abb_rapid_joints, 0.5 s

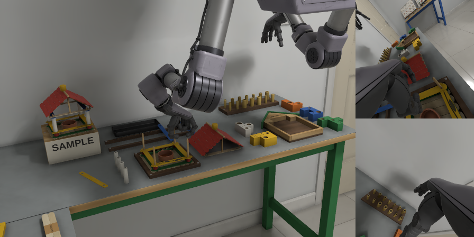R joints 14 -3 116 -3 -94 -1, 511 -259 317, 0 0 -100, 100 0 0, 96, tips 15 -12 123, 26 105 124, 5 106 125, -16 106 122, -40 102 103. L joints -20 22 110 55 -78 -76, 277 279 79, 0 4 -100, -18 98 4, 13, tips 15 -27 108, 23 -66 110, 5 -44 74, -11 -40 66, -27 -37 59. Torso joints 638. Base. Camera -826 727 628, 86 -34 -37, -39 -92 -5
T_ROB_R: MoveAbsJ [14.3,-2.9,116.5,-2.7,-93.7,-1.3], vmax, fine, tool0;
T_ROB_R: g_MoveTo 96.0;
T_ROB_R: Set_thumb [15.0,-12.0,123.1];
T_ROB_R: Set_index [25.9,105.4,124.4];
T_ROB_R: Set_middle [5.0,106.3,125.3];
T_ROB_R: Set_ring [-16.1,106.2,121.7];
T_ROB_R: Set_little [-39.7,102.0,103.2];
T_ROB_L: MoveAbsJ [-19.8,22.3,109.5,54.5,-78.3,-76.4], vmax, fine, tool0;
T_ROB_L: g_MoveTo 13.5;
T_ROB_L: Set_thumb [15.2,-26.6,108.3];
T_ROB_L: Set_index [22.6,-66.4,110.1];
T_ROB_L: Set_middle [5.0,-43.7,74.1];
T_ROB_L: Set_ring [-11.3,-40.2,66.0];
T_ROB_L: Set_little [-27.0,-37.4,59.1];
Set_torso [637.6];
Set_base [0.0,0.0,0.0];

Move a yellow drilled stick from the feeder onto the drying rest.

T_ROB_R: MoveAbsJ [14.3,-2.9,116.5,-2.6,-93.7,-1.3], vmax, fine, tool0;
T_ROB_L: MoveAbsJ [-16.6,18.0,98.0,52.5,-75.0,-84.7], vmax, fine, tool0;
T_ROB_L: g_MoveTo 13.8;
T_ROB_L: Set_thumb [15.1,-26.7,108.3];
T_ROB_L: Set_index [22.8,-66.4,110.0];
T_ROB_L: Set_middle [5.0,-43.7,74.2];
T_ROB_L: Set_ring [-11.3,-40.2,66.1];
T_ROB_L: Set_little [-27.3,-37.5,58.7];
